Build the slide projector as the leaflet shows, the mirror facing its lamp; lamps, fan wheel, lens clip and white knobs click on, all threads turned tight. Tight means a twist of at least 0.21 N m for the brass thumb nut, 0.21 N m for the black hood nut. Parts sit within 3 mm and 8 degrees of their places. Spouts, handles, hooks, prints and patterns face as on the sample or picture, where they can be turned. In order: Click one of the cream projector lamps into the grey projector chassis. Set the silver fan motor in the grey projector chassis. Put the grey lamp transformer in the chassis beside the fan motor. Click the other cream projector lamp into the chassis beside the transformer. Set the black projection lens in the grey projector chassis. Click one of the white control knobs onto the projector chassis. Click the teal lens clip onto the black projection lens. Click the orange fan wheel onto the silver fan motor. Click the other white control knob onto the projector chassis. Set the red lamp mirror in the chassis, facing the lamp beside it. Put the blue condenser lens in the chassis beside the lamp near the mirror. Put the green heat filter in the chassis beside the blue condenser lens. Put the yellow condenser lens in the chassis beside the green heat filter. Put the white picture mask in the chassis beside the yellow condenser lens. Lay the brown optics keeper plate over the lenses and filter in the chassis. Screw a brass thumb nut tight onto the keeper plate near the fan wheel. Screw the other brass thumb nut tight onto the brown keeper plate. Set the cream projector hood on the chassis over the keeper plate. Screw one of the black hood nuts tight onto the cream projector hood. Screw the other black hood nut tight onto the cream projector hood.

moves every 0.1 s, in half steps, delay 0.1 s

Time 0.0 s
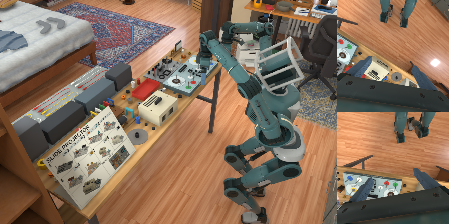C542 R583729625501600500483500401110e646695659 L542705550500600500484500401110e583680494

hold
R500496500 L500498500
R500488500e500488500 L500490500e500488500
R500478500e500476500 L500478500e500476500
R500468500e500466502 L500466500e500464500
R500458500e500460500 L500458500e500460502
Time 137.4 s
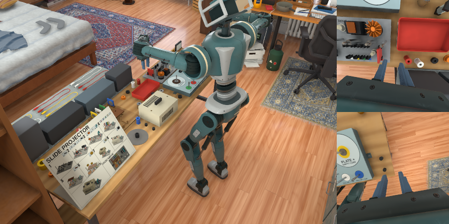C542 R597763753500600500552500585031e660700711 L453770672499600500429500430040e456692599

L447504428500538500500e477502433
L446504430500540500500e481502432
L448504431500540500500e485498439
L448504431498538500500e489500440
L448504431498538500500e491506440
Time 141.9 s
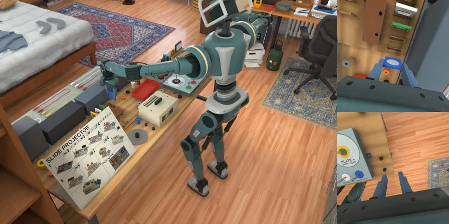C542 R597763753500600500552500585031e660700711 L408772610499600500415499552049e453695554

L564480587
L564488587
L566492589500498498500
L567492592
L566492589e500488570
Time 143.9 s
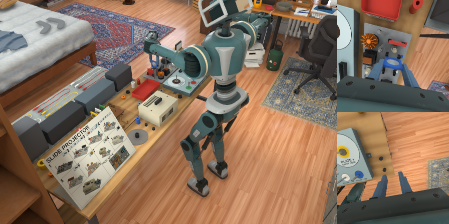C542 R597763753500600500552500586031e660700711 L470776697500600500414500551049e473701625

hold
hold
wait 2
L500502500
L500508500
L500512500
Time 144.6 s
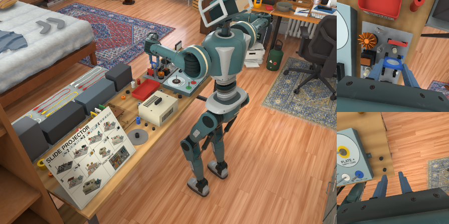C542 R597763753500600500552500585031e660700711 L470777697500600500414500551049e473701625

L500512500
L500510500
L500510500
L500512500
L500512500
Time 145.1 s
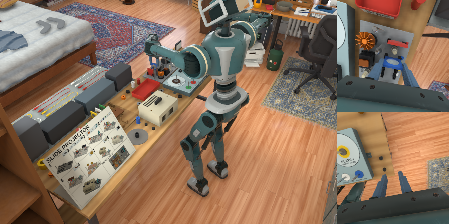C542 R597763753500600500552500585031e660700711 L470780697500600500414500551049e473703625

L500512500
L500512502
L500512502
L500510500
L500510500
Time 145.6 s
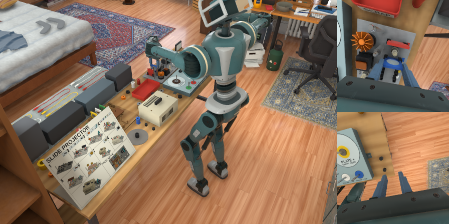C542 R597763753500600500552500585031e660700711 L470783697500600500414500551049e474706626

L500510500
hold
hold
L500504500500500500510
hold
hold
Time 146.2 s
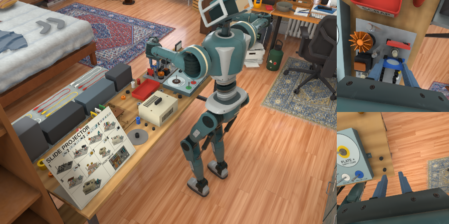C542 R597763753500600500552500585031e660700711 L470785697499600500414499551056e474706626

hold
L500492498
L500470500
L497444497500498500500
L488424481500492500500e471446475
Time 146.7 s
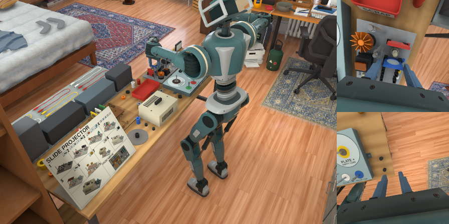C542 R597763753500600500552500585031e660700711 L470781697500600500414500551059e473703625

L472420461500484500465
L455438438500476500500
L444464423500468498500
L439484416500466500500e451476421
L436494411498464500500e458478416
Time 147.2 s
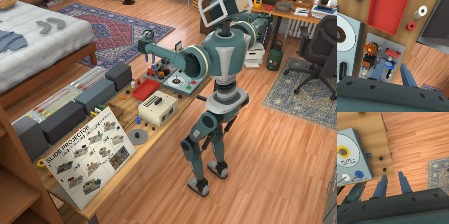C542 R597763753500600500552501586031e660700711 L460766683499600501405499532034e460692607

L438502412498464500500
L436508413500464500500
L436510413500466500500
L436510411498466500500
L438510412498464500500e485500423
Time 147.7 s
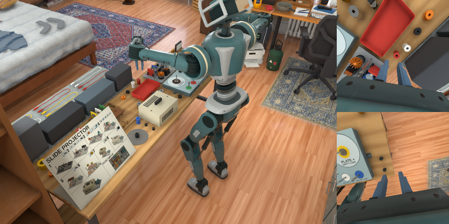C542 R597763753500600500552501585031e660700711 L445766661499600501400499504024e453691589

L438510414500464500500e490496428
L436508413500464500500e494500429
L436508413500464500500e497502432
L436508413500466500500
L438510414500466500500
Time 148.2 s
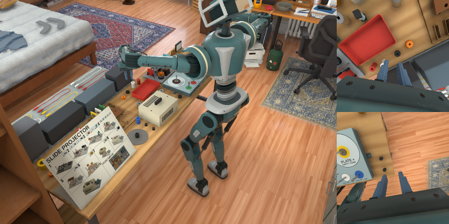C542 R597763753500600500552500585031e660700711 L428769637499600500405499470024e451691569

L438510414498464500500
L436510413498464500500
L436510413500464500500
L438510414500466500500e506504464
L437510416500466500500
